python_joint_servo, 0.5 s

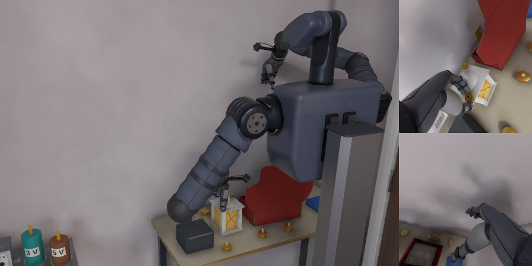R joints 106 35 -79 104 71 -100 76, 551 -124 1378, 0 0 -100, 98 -20 0, 96, tips 15 -12 123, 21 106 124, 4 106 125, -13 107 122, -28 104 102. L joints 2 38 -40 116 15 -56 23, 402 142 922, 0 1 -100, -89 46 0, 21, tips 15 -28 124, 23 -65 125, 6 -63 125, -10 -43 56, -22 -41 51. Torso joints 900. Camera -878 737 1721, 88 -34 -33, -36 -93 0
right.servo_j([1.846, 0.603, -1.372, 1.810, 1.235, -1.737, 1.325])
right.gripper.move(0.096)
right.move_thumb(0.015, -0.012, 0.123)
right.move_index(0.021, 0.106, 0.124)
right.move_middle(0.004, 0.106, 0.125)
right.move_ring(-0.013, 0.107, 0.122)
right.move_little(-0.028, 0.104, 0.102)
left.servo_j([0.033, 0.665, -0.700, 2.018, 0.267, -0.975, 0.405])
left.gripper.move(0.021)
left.move_thumb(0.015, -0.028, 0.124)
left.move_index(0.023, -0.065, 0.125)
left.move_middle(0.006, -0.063, 0.125)
left.move_ring(-0.010, -0.043, 0.056)
left.move_little(-0.022, -0.041, 0.051)
torso.move(0.900)

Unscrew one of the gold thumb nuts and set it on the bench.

left.servo_j([0.496, 0.849, -1.066, 1.788, 1.310, -0.849, -0.804])
left.gripper.move(0.026)
left.move_thumb(0.015, -0.026, 0.124)
left.move_index(0.024, -0.067, 0.126)
left.move_middle(0.006, -0.068, 0.125)
left.move_ring(-0.010, -0.041, 0.061)
left.move_little(-0.022, -0.039, 0.056)
